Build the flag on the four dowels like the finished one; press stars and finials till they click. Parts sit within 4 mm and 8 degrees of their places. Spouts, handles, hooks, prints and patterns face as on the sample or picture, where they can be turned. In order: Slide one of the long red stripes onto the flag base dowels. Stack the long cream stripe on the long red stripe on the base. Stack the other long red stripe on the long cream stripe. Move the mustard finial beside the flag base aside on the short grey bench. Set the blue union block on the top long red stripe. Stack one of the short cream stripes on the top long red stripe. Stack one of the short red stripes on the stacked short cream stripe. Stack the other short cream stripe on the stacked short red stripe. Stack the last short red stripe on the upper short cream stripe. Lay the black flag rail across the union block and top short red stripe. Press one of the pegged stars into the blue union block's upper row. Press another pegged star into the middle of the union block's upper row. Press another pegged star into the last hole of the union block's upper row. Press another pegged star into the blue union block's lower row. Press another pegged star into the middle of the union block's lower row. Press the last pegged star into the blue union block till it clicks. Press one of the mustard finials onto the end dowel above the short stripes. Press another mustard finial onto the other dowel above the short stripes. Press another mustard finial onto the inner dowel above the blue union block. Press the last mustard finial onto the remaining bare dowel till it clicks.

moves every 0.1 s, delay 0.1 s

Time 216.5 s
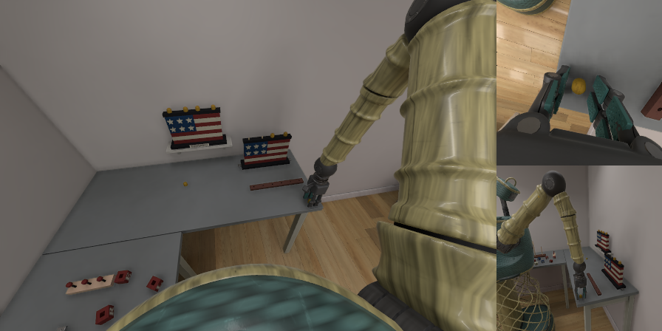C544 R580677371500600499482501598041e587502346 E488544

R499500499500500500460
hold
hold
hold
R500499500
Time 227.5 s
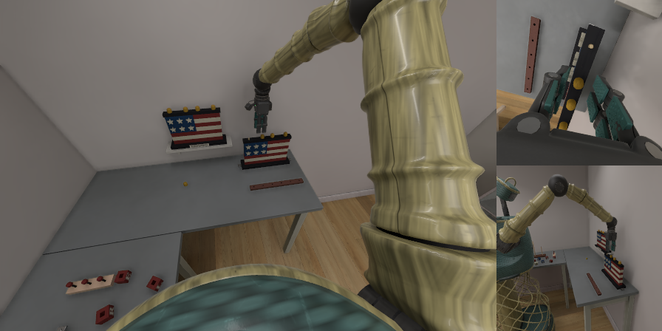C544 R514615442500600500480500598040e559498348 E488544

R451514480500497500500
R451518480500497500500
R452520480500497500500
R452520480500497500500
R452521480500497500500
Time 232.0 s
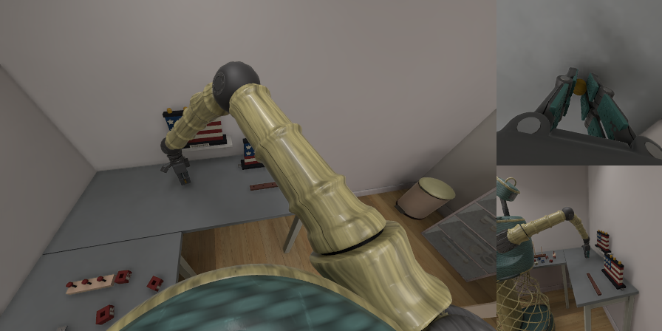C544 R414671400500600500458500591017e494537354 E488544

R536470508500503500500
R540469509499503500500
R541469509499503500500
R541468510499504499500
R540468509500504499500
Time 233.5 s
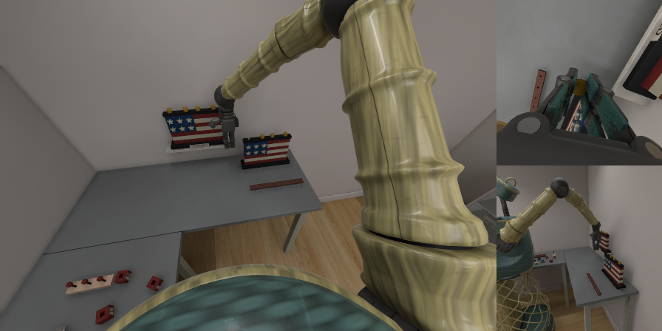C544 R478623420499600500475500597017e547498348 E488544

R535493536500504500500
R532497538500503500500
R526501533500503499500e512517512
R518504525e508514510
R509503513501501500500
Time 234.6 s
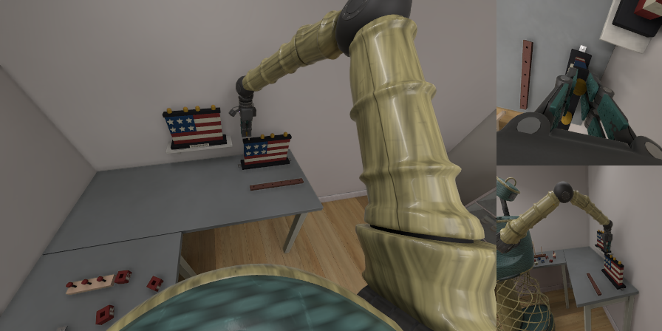C544 R497622440500600500482500598017e559507354 E488544

hold
R499499500
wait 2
R499500499
hold
R500500500
R504502500
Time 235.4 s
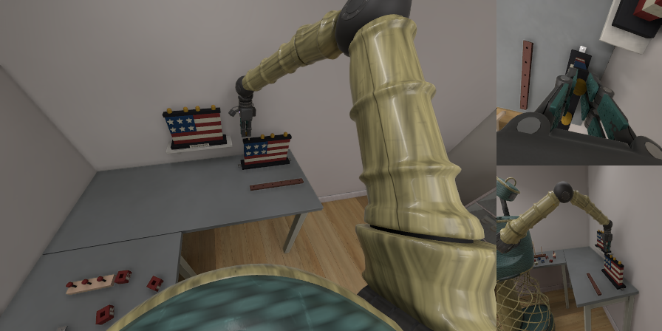C544 R497622440500600500482500598017e559507354 E488544

R508505500
R509507501501500499500
R508507501
R504506500
R502505500
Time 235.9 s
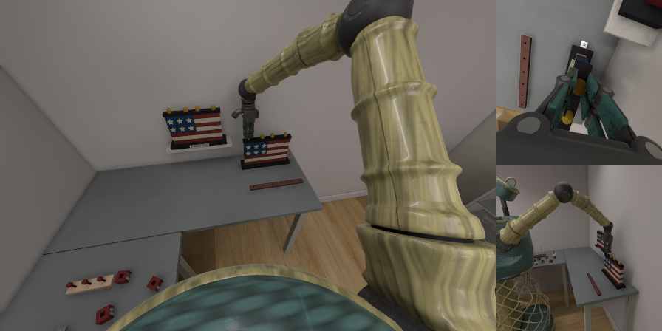C544 R501625441501600501482500598017e560507354 E488544

R500506500
R500506500
R500506500
R500505500
hold
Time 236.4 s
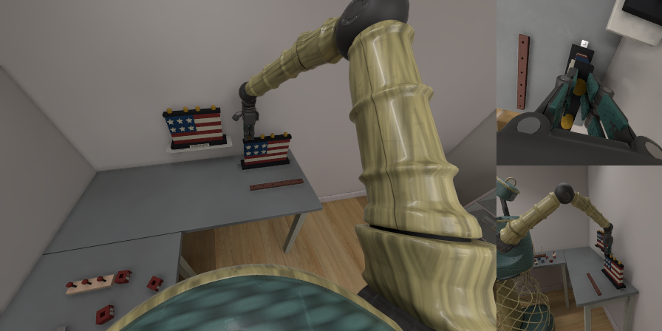C544 R501628441501600501482500598017e560509355 E488544

hold
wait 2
R499501500500500500510
R499499500500500500509
R499494500
R500487499
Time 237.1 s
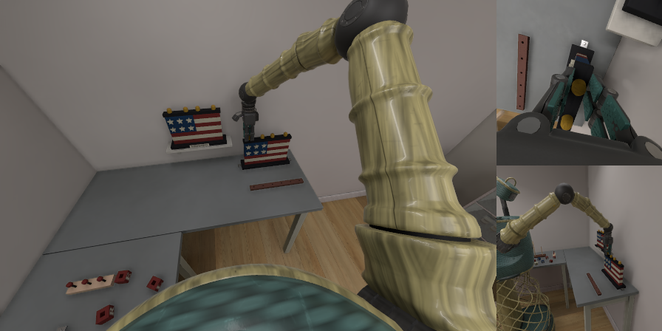C544 R501628441501600501482500598027e560509355 E488544

R500484499
R500486500499500501500
R499492501
hold
hold
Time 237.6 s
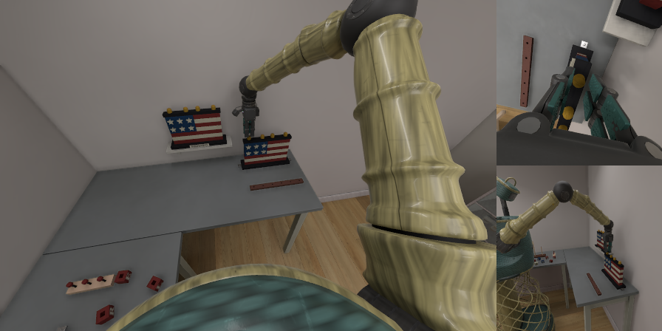C544 R501622441500600500482500598027e561507354 E488544

hold
R500499499500500500474
hold
hold
hold
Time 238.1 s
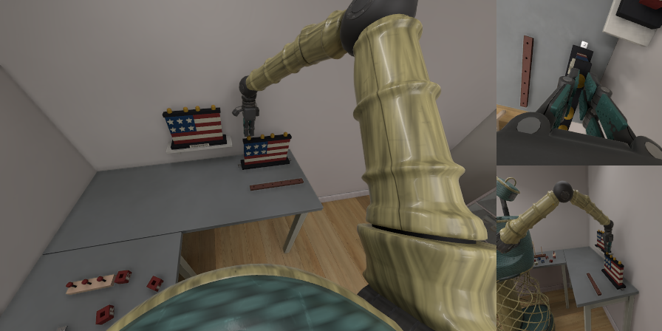C544 R501622441500600500482500598013e561507354 E488544

hold
R500503500
R500505500
R500506500
R499504499
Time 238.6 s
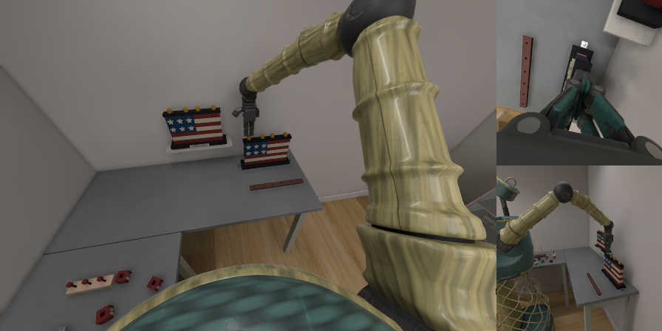C544 R501624441500600500482500598000e561507354 E488544

R499502499
hold
hold
R500513500
R500523500
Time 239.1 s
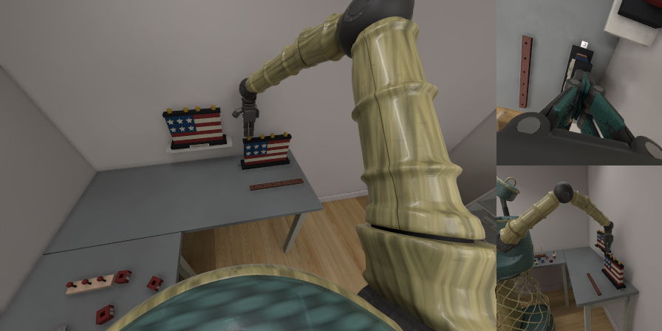C544 R501625441500600500482500598000e560508355 E488544

R500524499
hold
hold
R500508500
R500495500
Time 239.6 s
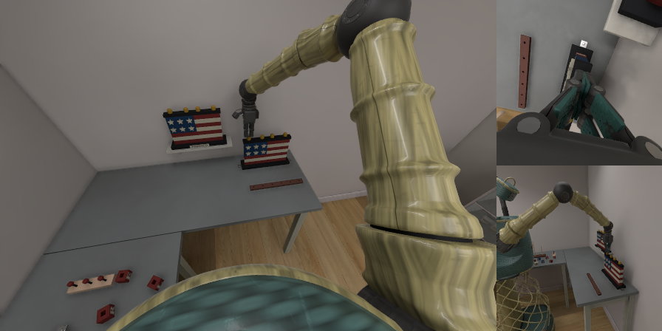C544 R501625442500600501482499598000e560508356 E488544

R500492500
hold
R499497498
hold
hold
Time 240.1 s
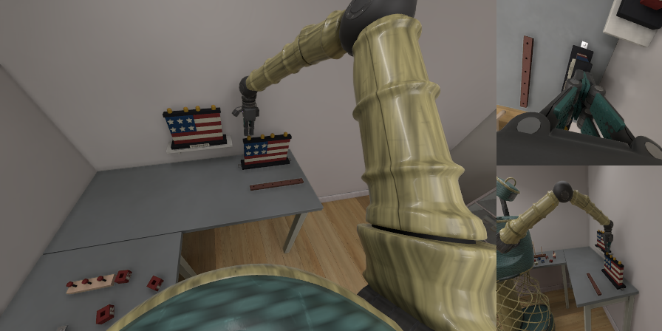C544 R501623441500600500482500598000e561507354 E488544

hold
R501499500
hold
hold
hold
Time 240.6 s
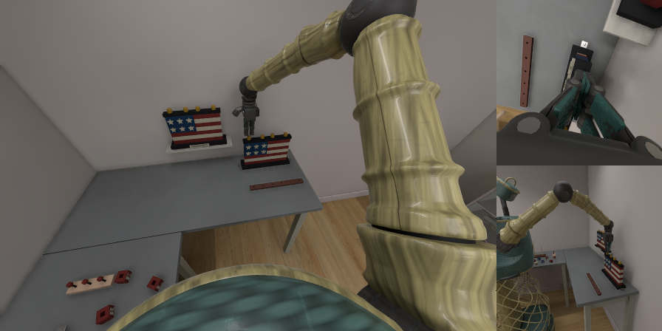C544 R501623441500600500482500598000e561507354 E488544

R500494499500500500540
R500486496500500500540
R502478487500500500540
R504472478500500500539e513477482
R505468472e516473478
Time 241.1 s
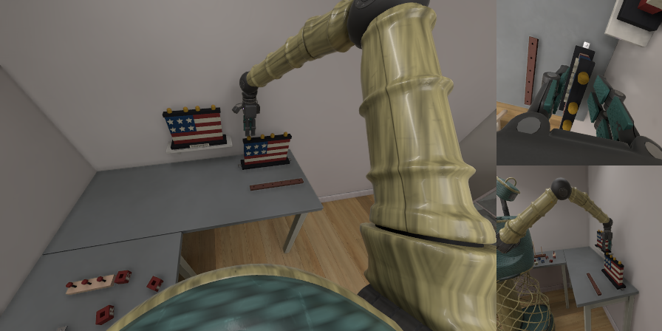C544 R502616437500600500482500598046e562503351 E488544

R505470472e514474478
R503478478e510481482
R501487486e506489489
R501494494e503495495
Re501499499
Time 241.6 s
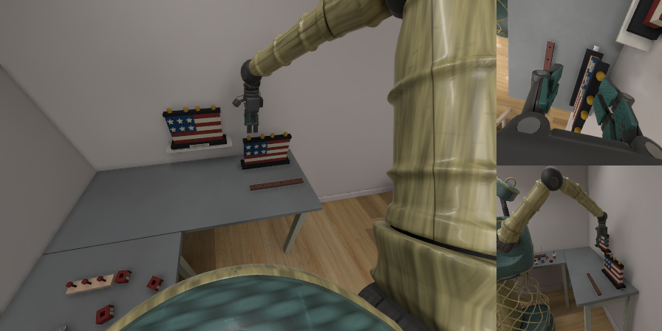C544 R504604427500600500482500598061e568491341 E488544

R500500499
hold
hold
hold
hold
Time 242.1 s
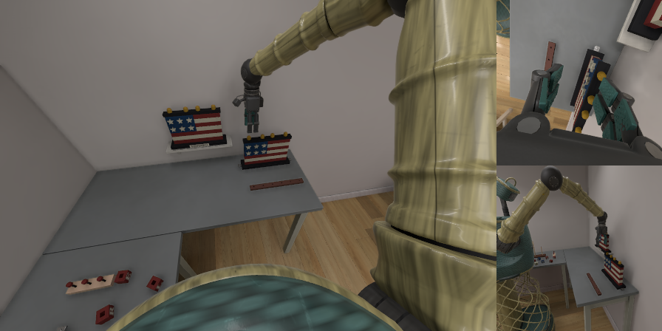C544 R504604426500600500482500598061e569491341 E488544

hold
hold
hold
hold
hold
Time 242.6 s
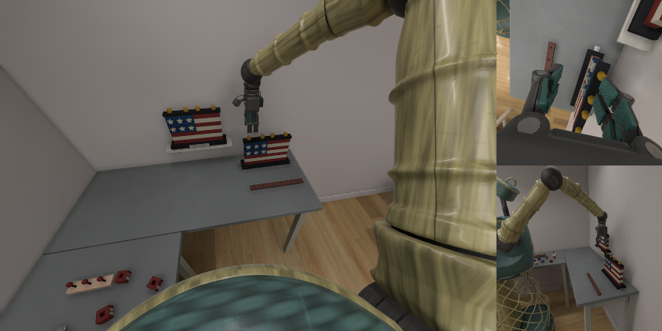C544 R504604426500600500482500598061e569491341 E488544

done
